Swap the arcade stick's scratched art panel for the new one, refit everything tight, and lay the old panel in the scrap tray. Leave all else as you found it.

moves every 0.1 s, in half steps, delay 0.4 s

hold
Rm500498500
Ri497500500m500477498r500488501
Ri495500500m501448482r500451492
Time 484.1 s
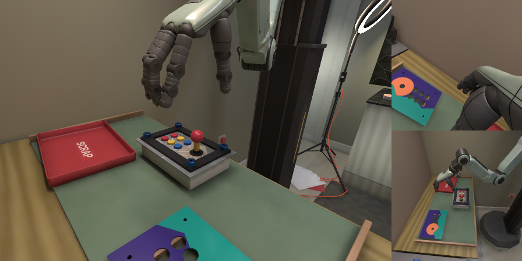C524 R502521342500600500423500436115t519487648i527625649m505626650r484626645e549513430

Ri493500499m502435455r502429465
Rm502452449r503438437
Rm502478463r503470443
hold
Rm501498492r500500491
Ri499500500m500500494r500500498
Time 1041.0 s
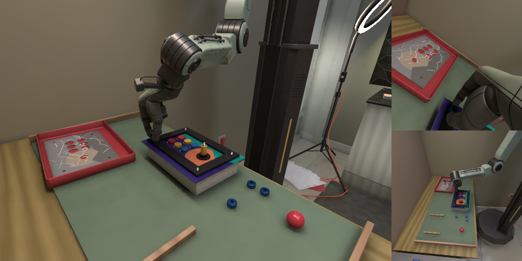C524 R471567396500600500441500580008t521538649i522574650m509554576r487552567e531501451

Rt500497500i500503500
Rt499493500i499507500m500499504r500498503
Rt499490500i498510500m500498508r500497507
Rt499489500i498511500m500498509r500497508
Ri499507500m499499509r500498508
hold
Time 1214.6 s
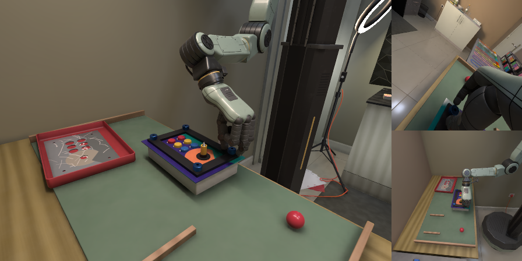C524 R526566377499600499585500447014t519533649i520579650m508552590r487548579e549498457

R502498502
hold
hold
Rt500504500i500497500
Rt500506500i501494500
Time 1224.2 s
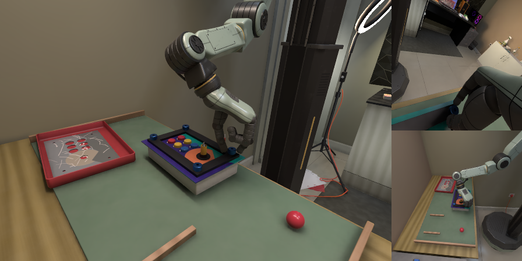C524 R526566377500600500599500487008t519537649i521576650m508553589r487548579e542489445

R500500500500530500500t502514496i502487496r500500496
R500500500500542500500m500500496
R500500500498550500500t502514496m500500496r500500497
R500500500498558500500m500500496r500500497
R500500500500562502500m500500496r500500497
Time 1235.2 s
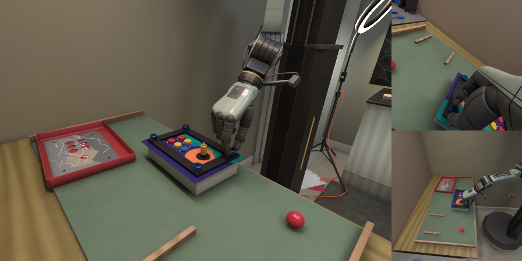C524 R526567377500600500418500443006t520539648i521574650m508554576r486551567e573509481

R500500500502566500500
R500500500502566500500
R500498500502564500500
R500498500502564500500
R500500500500566500500
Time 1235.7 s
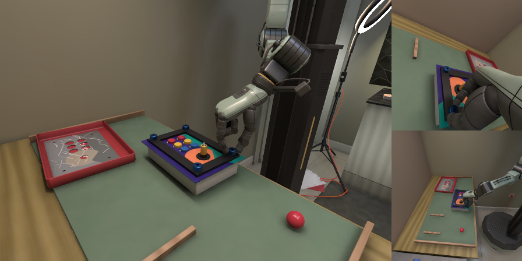C524 R526567377500600499400500508006t520538648i521573650m508554576r486551567e573505466

R500498500500566500500
R500498502500564498500
R498498500500556498500
R498498500502546498500
R500498502502528500500t502510497i501491497
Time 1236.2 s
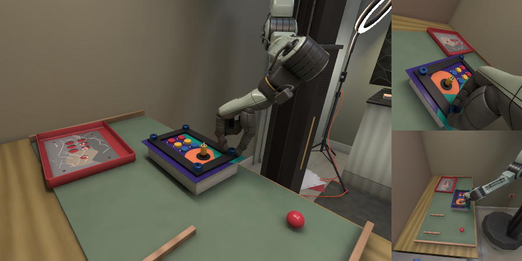C524 R526567377499600499421500561006t519538648i521573650m508554576r486551567e569496446

R500498502500510500500t502506499i500495499
Rt502505499i500497499m500500501r500500501
Ri500496499m500500502r501500502
hold
Rt500503499i500498499m500500501r500499500
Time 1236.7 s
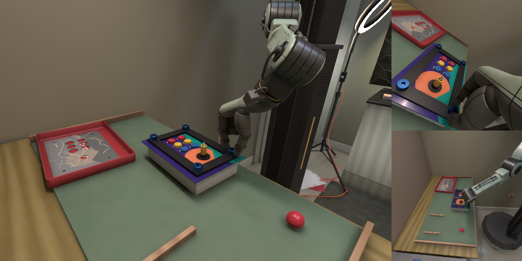C524 R526567377500600500447500585007t519538648i521573650m508554576r486551567e565489435

R500500500500498500500t499500500i500500501m500500499r499500498
R500500500500492500500i500501500
R500498500500482500500t500499500
R500500500500466500500t500499500i500501500
R500500500500446500500t500498500i499502500
R500500502500430500500t500497500i499503500
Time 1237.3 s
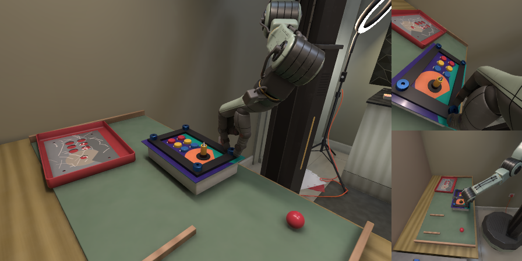C524 R526567377500600500444500583009t519536649i521575651m508554577r486551567e565489436

R500500502498422500500r500500501
R500500502498418500500i500502500m500499506r501498506
R500500500498418502500m500499505r501497509
R500500500498420502500m500497507r501498509
R500500500498422500500t501501500m500500508r500499507
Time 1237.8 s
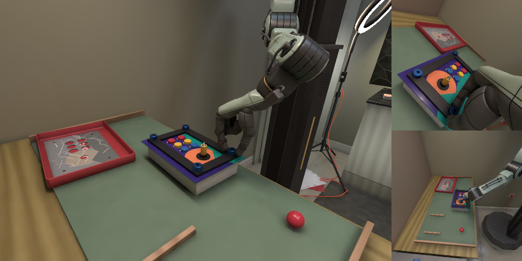C524 R526567377501600500409501542014t519533649i520578650m508553576r486551567e570500452

R500500500498430500500
R500500500498436500500
R500500500498438500500m500501502r500500501
R500500500498442500500
R500500500498446500500
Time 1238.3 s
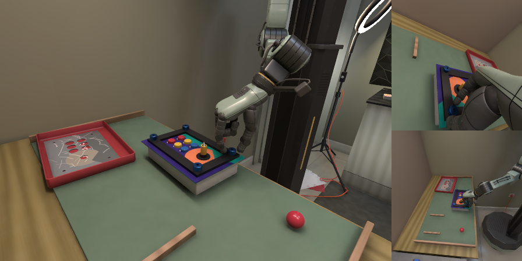C524 R526567377500600501403501475013t519533649i521579650m508551586r487548578e573508474

R500500498498448498500
R500500500498450498500
R500500500498450500500
R500502500500450500500
R500500500500448500500
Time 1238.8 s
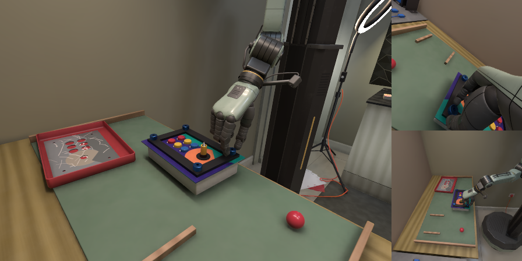C524 R526567377500600501432500427013t520534649i521579650m508553589r486548579e573509483

R498500500500448498500
R498500500500448498500
R500500500500446500500
R500500500500442500500
R500500500500440500500
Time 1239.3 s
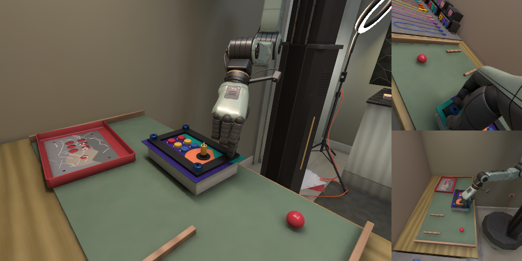C524 R526567377500600500479500402013t520534649i521579650m508553589r486548579e570509483

R498500500500438500500
R498500500502432498500
R498500500502426498500
R500500500502422500500
R500500500502420500500
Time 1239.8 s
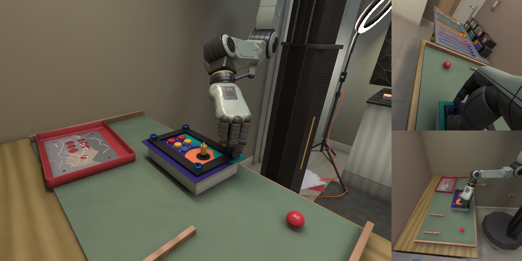C524 R526567377499600499535500406013t520534649i521579650m508553589r486548579e562506474

R500498500502418500500
R500498500502422500500
R500500500502432500500
R500500502502458500500
R500498502502484500500
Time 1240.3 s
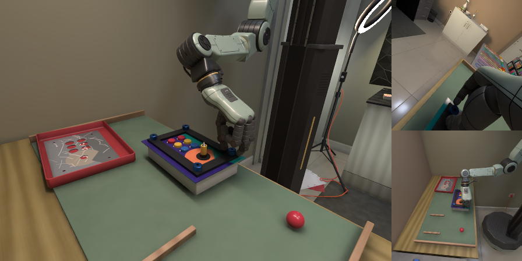C524 R526567377500600499586500448013t520534649i521579650m508553589r486548579e547496455

hold
hold
Rt500501500i500498500
R500500498500502500500t499505500i500495500
R500500500500504500500i500494500
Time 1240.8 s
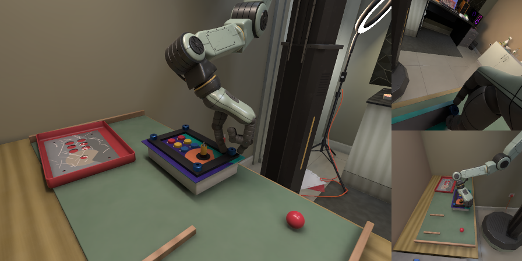C524 R526567377500600500599500488013t520534649i521579650m508553589r486548579e542488445

R500500502500506500500t500505500i501494500
R500500502500508500500t500501499i500498499
R500500500500512500500t501506498i501494498m500500499r500500499
R500500500500522500500t502511497i502489497m500500496r500500497
R500500500500530500500t502514496i502487496r500500496
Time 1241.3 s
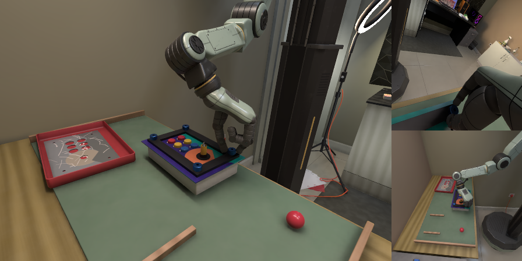C524 R526567377500600500599500486008t519537649i521575651m508553589r486548579e543489445

R500500502500540500500t502511497i502489497m500500496
R500500502500550500500t502507498i501494498m500500496r500500497
R500500500498558500500t502506499m500500496r500500497
R500500500498564500500t502507499i500493498m500500496r500500497
R500500502500564500500t502509498i500491498m500500496r500501497
